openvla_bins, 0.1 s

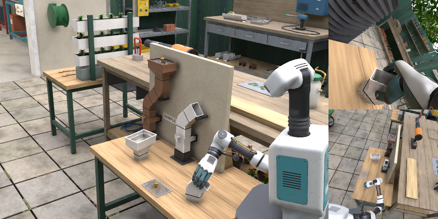R 175 349 1742, -44 86 25, -24 16 -96, 49, tips 16 16 124, 21 81 126, 4 80 125, -13 79 122, -28 79 109. Base. Camera 1059, 2 -93 -37

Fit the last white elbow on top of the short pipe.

128 121 125 128 128 128 89 128 128 128 128 126 128 128 126 127 128 128 128 128 128 128 128 128 128
